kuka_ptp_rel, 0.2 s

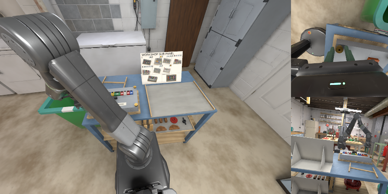R joints -53 35 94 0 51 131, 386 326 97, 0 -1 -100, 98 22 0, 33. Torso joints 457. Camera -91 -12 667, 66 -12 -74, -18 -98 0

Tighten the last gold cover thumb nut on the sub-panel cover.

PTP_REL {A1 -0.09, A2 -0.04, A3 0.07, A4 -0.18, A5 -0.12, A6 -23.88}
